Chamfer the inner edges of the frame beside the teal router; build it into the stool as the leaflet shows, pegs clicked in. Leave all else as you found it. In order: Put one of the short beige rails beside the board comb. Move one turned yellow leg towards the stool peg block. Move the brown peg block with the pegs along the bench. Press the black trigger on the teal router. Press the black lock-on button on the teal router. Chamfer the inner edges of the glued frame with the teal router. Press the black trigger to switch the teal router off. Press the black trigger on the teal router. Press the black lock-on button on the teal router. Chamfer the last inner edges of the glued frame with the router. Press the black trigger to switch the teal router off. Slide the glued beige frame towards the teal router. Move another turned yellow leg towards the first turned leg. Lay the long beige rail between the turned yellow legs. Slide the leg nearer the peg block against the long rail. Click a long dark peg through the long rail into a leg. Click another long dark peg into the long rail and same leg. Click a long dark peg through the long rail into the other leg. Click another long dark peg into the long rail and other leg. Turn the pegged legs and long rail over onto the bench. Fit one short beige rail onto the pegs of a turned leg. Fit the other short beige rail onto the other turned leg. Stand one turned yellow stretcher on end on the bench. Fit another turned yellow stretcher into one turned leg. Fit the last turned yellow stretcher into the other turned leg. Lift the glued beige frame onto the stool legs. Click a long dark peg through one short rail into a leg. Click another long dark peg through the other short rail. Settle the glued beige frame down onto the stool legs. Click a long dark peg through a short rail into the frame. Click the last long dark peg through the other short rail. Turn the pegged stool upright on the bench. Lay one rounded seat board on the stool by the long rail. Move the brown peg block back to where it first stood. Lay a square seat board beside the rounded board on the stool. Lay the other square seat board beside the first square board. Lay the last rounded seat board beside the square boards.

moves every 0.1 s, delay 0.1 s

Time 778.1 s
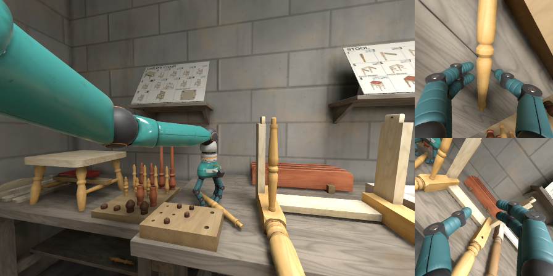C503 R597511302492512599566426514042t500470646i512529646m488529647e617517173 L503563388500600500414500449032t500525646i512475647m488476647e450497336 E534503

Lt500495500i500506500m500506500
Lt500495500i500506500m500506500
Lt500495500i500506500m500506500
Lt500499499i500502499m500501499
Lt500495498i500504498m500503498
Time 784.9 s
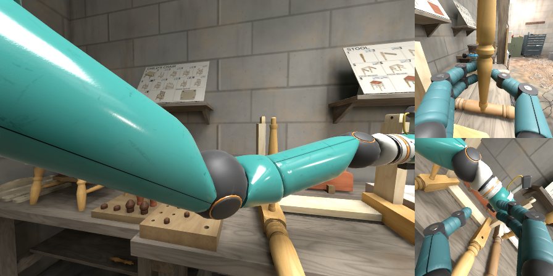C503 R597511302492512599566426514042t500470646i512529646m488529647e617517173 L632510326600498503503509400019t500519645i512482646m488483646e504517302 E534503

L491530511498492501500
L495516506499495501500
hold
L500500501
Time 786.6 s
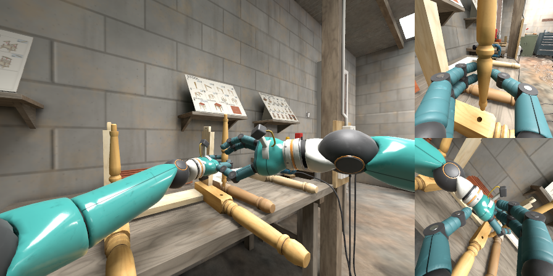C501 R507512349420512559533426559042t500470646i512529646m488529647e617518278 L507522391555499583583506445019t500519645i512482646m488483647e446525273 E485500

hold
Lm500507497
hold
hold
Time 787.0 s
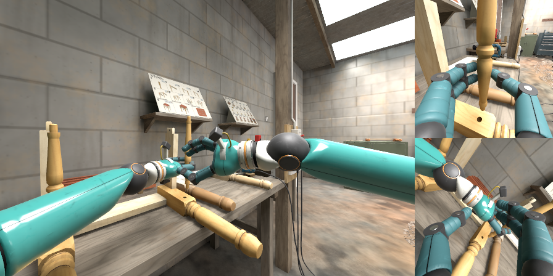C500 R489512348412512547524426563042t500470646i512529646m488529647e608519294 L482522390542499591591506458019t500519645i512482646m488483647e439526264 E477500

hold
hold
L500503500
L499505500501500500500
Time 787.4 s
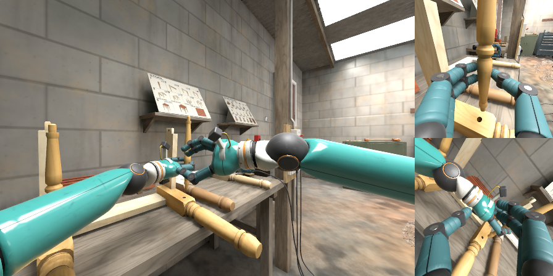C500 R488512348412512547524426563042t500470646i512529646m488529647e608519295 L482522390542499591591506458019t500519645i512482646m488483646e439526264 E477500

L498507500
L497509500e498499500
L497510500500500501500e503501499
L497509501501500501500e509504498
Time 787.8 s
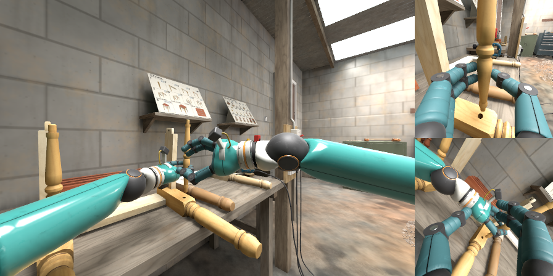C500 R488512348412512547524426563042t500470646i512529646m488529647e608519295 L481526390542499591591507458019t500519645i512482646m488483646e438525264 E477500

L498509500
L499507500
hold
L500501500
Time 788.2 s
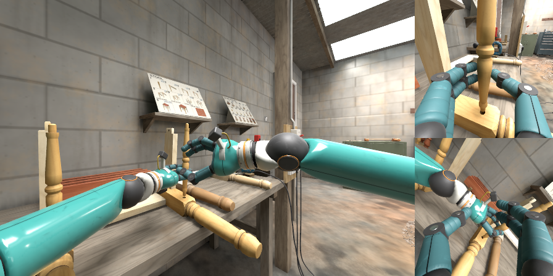C500 R488512348412512547524426563042t500470646i512529646m488529647e608519295 L480529390542499591591508458019t500519645i512482646m488483646e441527263 E477500

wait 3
L499500500
L499501500
L499502500
L500504500
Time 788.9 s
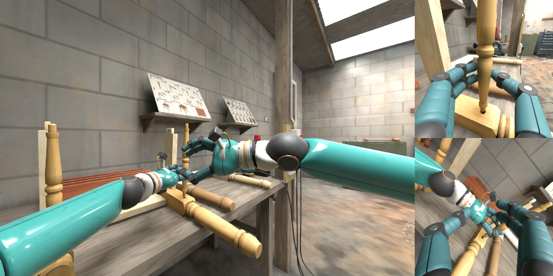C500 R488512348412512547524426563042t500470646i512529646m488529647e608519295 L480529390542499591591508458019t500519645i512482646m488483646e442527263 E477500

L500505500
L500504499
L499503500
hold
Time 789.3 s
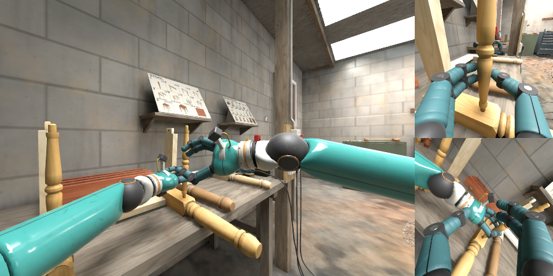C500 R488512348412512547524426563042t500470646i512529646m488529647e608519295 L480531390542499591591508458019t500519645i512482646m488483646e443528263 E477500

hold
L500500500
hold
hold
L500502500
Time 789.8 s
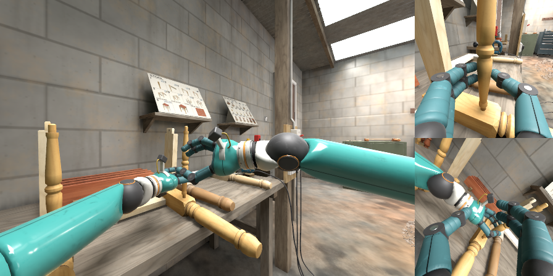C500 R488512348412512547524426563042t500470646i512529646m488529647e608519295 L480532390542499591591508458019t500519645i512482646m488483646e444528263 E477500

L500503500
L500504500
L500506500
L500507500
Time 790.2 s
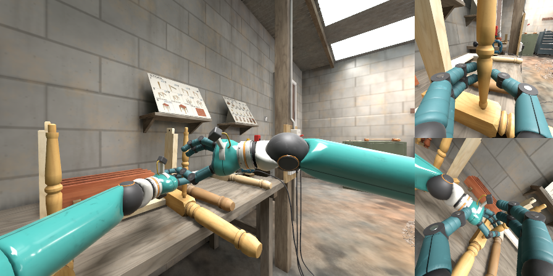C500 R488512348412512547524426563042t500470646i512529646m488529647e608519295 L480533390542499591591508458019t500519645i512482646m488483646e445528263 E477500

L500506500
L500504500
L500503500
hold
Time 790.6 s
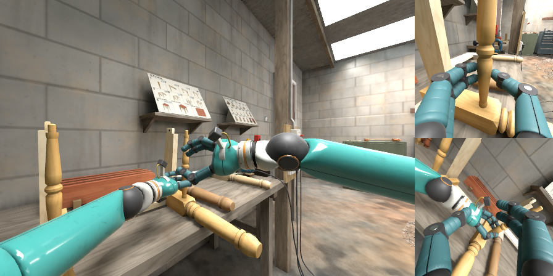C500 R488512348412512547524426563042t500470646i512529646m488529647e608519295 L480535390542499591590508458019t500519645i512482646m488483646e447528263 E477500

L499502500
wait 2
Lt500495499i500504499m500504499
Lt500500499i500501500m500501500
Lt500501500i500498500m500498500
L499501500t500502500i500497500m500497500
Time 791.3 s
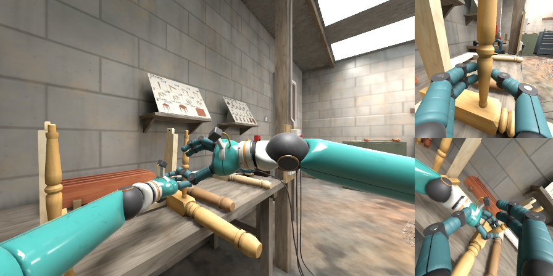C500 R488512348412512547524426563042t500470646i512529646m488529647e608519295 L480535390542498591590508458020t500520645i512482647m488483647e447528263 E477500

Lt500503500i500496500m500496500
Lt500508500i500492500m500491500
Lt500508500i500492500m500491500
hold
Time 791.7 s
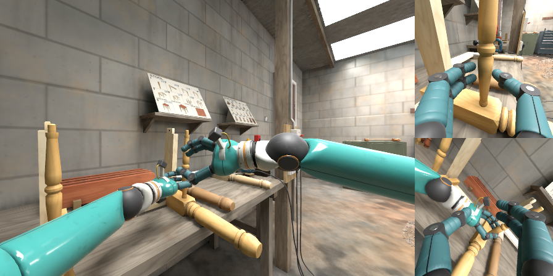C500 R488512348412512547524426563042t500470646i512529646m488529647e608519295 L479536390542499591591508458029t500524645i512477647m488479647e447528263 E477500

Lm500496500
hold
hold
L500499500
hold
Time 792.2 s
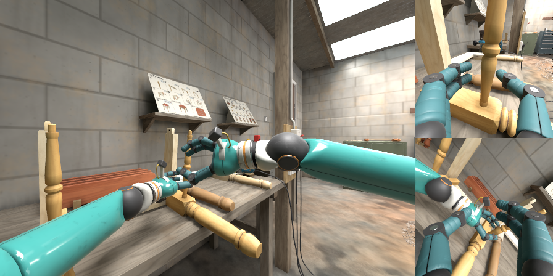C500 R488512348412512547524426563042t500470646i512529646m488529647e608519295 L479536390542499591591508458041t500530645i512471647m488471647e447528263 E477500

hold
hold
hold
L498500496
L494500489
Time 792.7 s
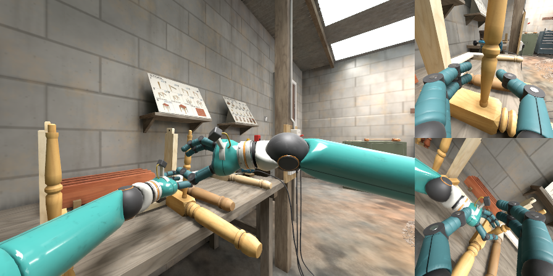C500 R488512348412512547524426563042t500470646i512529646m488529647e608519295 L479535389542499591591508458041t500530645i512471647m488471647e447528263 E477500

L490501482
L489501478
L491500478
L493500482
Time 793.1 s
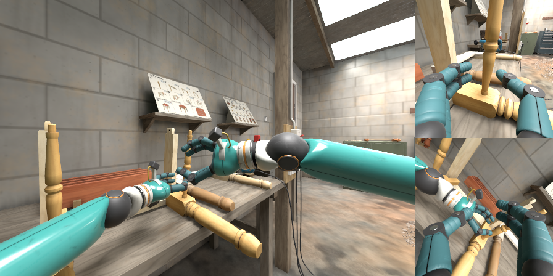C500 R488512348412512547524426563042t500470646i512529646m488529647e608519295 L475536381542499591591508459041t500530645i512471647m488471647e437534256 E477500

L495500489e482502492
hold
L500499499
hold
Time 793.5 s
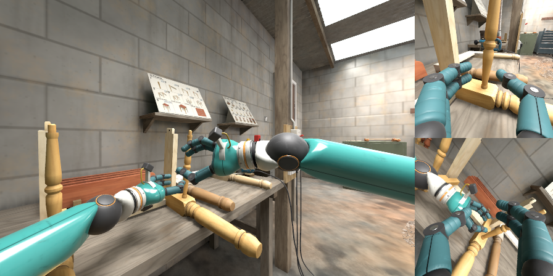C500 R488512348412512547524426563042t500470646i512529646m488529647e608519295 L474536377542498591591508458041t500530645i512471647m488471647e429535252 E477500

hold
R504502496498500502500t500492500i500508500m500508500 L503487500502502500500t500508500i500491500m500492500
R508503492497500504500t500485500i500515500m500515500 L507472500505503500500t500515500i500485500m500485500
R511504489495500506500 L510459500507505500500i500486500
R513505488494500508500 L512452499508506500500
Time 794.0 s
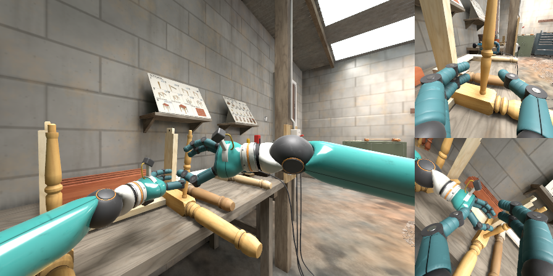C500 R490513346412511546526429565055t500463646i512535647m488535647e610520292 L475529377544495590589509456054t500536645i512465647m488465647e429535253 E477500

R514504489494500509500 L514449497508506500500
R513503490493501509500 L515449494508506500500
R512502491493501508500 L516449491509507500500e494487510
R511501492494501508500 L516450489509508500500e494487509
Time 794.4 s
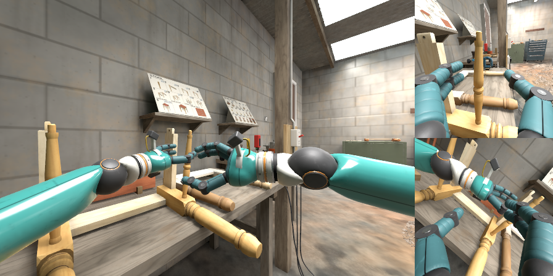C500 R496514341411504546535439571071t500455646i512543646m488543647e614523282 L481508376552485584585515450071t500544645i512456647m488457647e427530257 E477500

R509500494494502508500 L518452486508508501500e496488509
R509500496493502508500 L519453484507508501500
R508500497493502509500 L519453482507508500500
R506500498493503509500 L519454479508508500500
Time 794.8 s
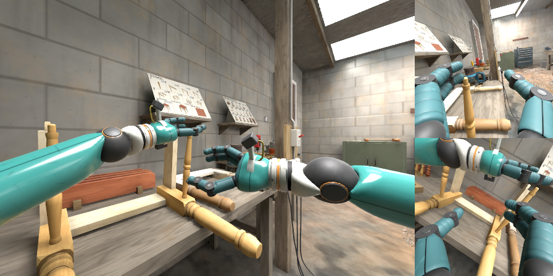C500 R501515339412498548543451576071t500455646i512544646m488544647e616527274 L489486370562476575578522442071t500545645i512456647m488457647e424524262 E477500

R505499500493503508500 L519457477507509500500
R504499501494503507500 L519457474507509501500
R503500502494503508500 L520460472507509501500
R501500502493503508500 L521462470506509501500e495486508
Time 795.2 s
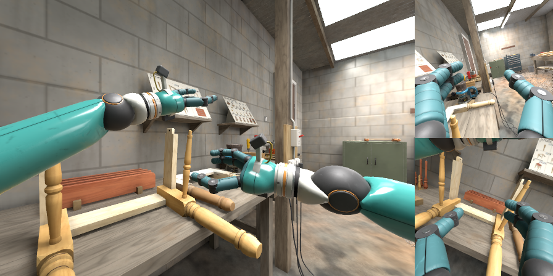C500 R504514339415492552552465578071t500455646i512544646m488544647e614532267 L498466359571469563570530435071t500545645i512456647m488457647e423519265 E477500

R500500503493502508500 L521463467505510501500e494484508
R498499504493502507500 L519466466505510501500e496485507
R496499505493502507500 L520467463505510502500
R495499504493502508500 L520470462505510502500
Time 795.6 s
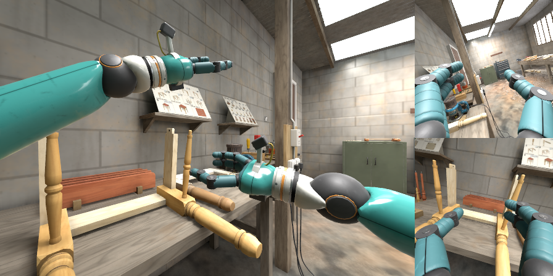C500 R504514340418488557558480579071t500455646i512544646m488544647e609538263 L507449345580465549560536429071t500545645i512456647m488457647e421512269 E477500

R494499504492502508500 L519472459505511502500
R492499505492501507500 L519474457504511502500
R489499505493501507500 L518476457503510503500
R488499504493501507500 L517480457503510503500
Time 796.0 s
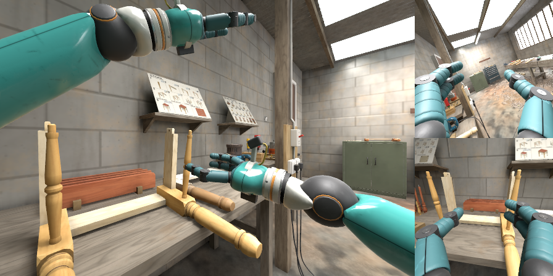C500 R501514342421485560561497579071t500455646i512544646m488544647e601545261 L516437326587465534547543423071t500545645i512456647m488457647e420505272 E477500

R489498503494500506500 L513484462502509503500
R492498503495500504500 L509489471502507502500
L505495485
R499500500 L502498496500501500500
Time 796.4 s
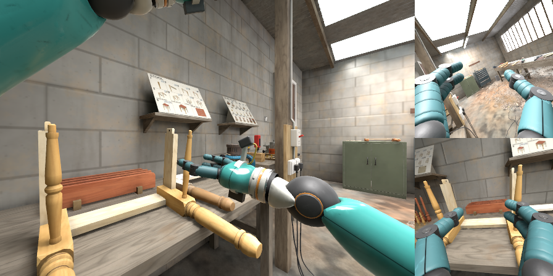C500 R497513344423484562561510579071t500455646i512544646m488544647e592550260 L522430310592468521535548419071t500545645i512456647m488457647e420500274 E477500

hold
hold
R500499500500500501500 L500500500
R500495500e499496500 L500495499e502496500
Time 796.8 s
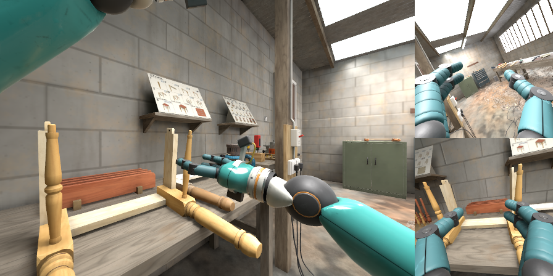C500 R496513344423484562561510578071t500455646i512544646m488544647e591550259 L523429309593468520534548419071t500545645i512456647m488457647e420500274 E477500

R500487500501500500500e497490499 L501487498501500500500e506491498
R500478500e495483498 L501479498e508485497
R500473500e494480498 L501474498501500501500e509480496
R499471500501499500500e493479498 L501472498e509477496
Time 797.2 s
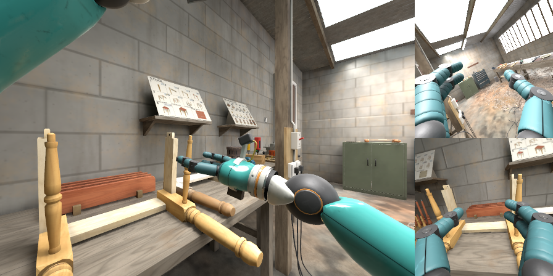C500 R497511343423482562561510578071t500455646i512544646m488544647e590552258 L523428307593468520534549420071t500545645i512456647m488457647e422501273 E477500

R500473500e495478498 L501473498e508477494
R500477500e498477497 L500478499500500500500e506480492
R500479499500500500500e500477497 L500480499e507481491
R499480499e501476497 L500480499501500500500e508481490
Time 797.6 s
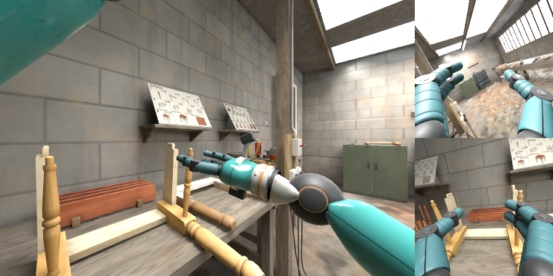C500 R497511342423482561561509579071t500455646i512544646m488544647e588554256 L524428305593469519533549420071t500545645i512456647m488457647e426503269 E477500

R500481500e500476497 L501481499e509482488
R500482500e500476496 L500482501e511483487
R499487499499500500500e502476496 L499485503499500499500e513486484
R500495500498500499500e504477495 L498493505498500499500e515492481
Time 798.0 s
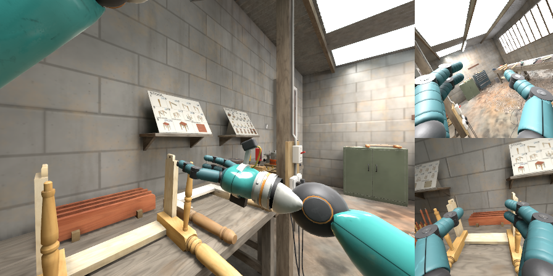C500 R498515341423481561561509579071t500455646i512544646m488544647e589556254 L525432304593468519533550420071t500545645i512456647m488457647e431507262 E477500

R500504501498500499500e502487495 L498501506498500499500e513500487
R500507501 L498504505e506504496
Le500504502
hold
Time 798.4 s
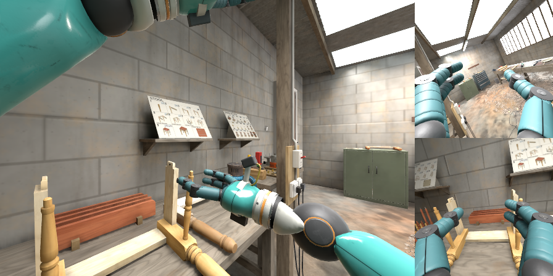C500 R498523341423484562561511578071t500455646i512544646m488544647e590555252 L524438306592468520534547419071t500545645i512456647m488457647e436512257 E477500

hold
R500498499
hold
B501498501
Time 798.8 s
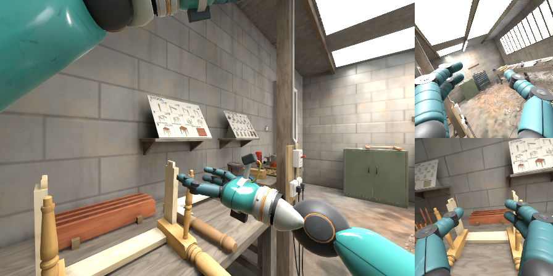C500 R498521341423483562561510578071t500455646i512544646m488544647e590556252 L524437305593468520534548419071t500545645i512456647m488457647e436511257 E477500

B502495502
B503492502
B504490502
B505489503
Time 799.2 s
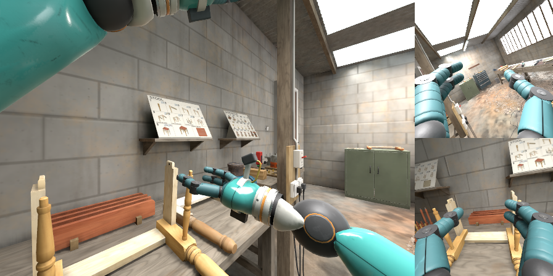C500 R498521341423483562561510578071t500455646i512544646m488544647e589556251 L524437305593468520534548419071t500545645i512456647m488457647e435511257 E477500

B505487504
B506485504
B507483505
B508481505
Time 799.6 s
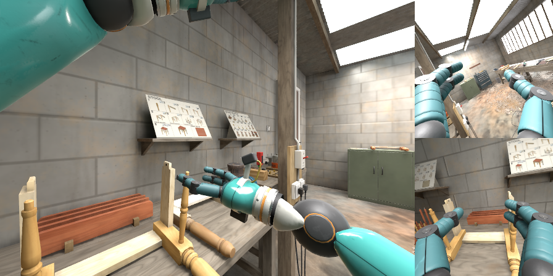C500 R498521341423483562561510578071t500455646i512544646m488544647e589556251 L524437305593468520534548419071t500545645i512456647m488457647e435511257 E477500

B508479506
B509478506
B510476507
B511474507
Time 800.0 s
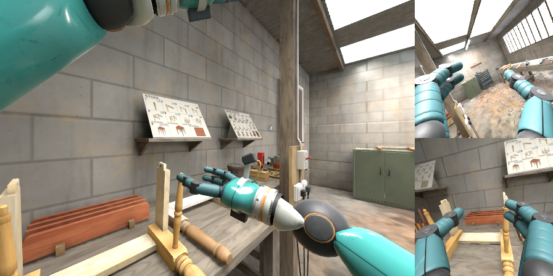C500 R498521341423483562561510578071t500455646i512544646m488544647e589556251 L524437305593468520534548419071t500545645i512456647m488457647e435511257 E477500

B511473508
B512471508
B513470508
B513469509
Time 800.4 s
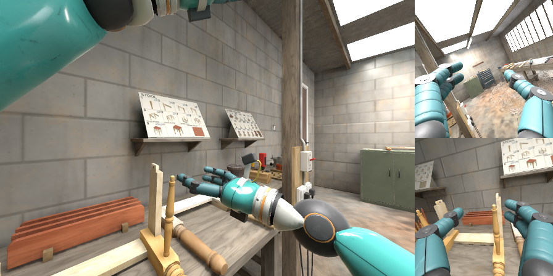C500 R498521341423483562561510578071t500455646i512544646m488544647e588556251 L524437305593468520534548419071t500545645i512456647m488457647e435511256 E477500

B513467509
B514466509
B515465510
B515464510
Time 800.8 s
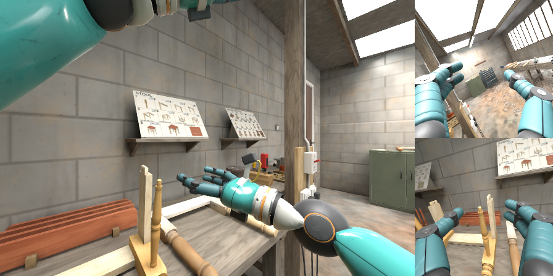C500 R498521341423483562561510578071t500455646i512544646m488544647e588556250 L524437305593468520534548419071t500545645i512456647m488457647e434511256 E477500

B515463510
B516462511
B516462511
B516462511
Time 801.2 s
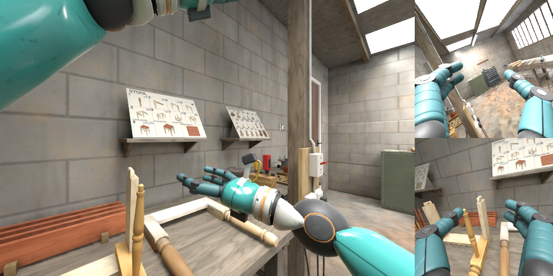C500 R498521341423483562561510578071t500455646i512544646m488544647e588556250 L524437305593468520534548419071t500545645i512456647m488457647e434511256 E477500

B516461511
B516461511
B517460511
B517460511
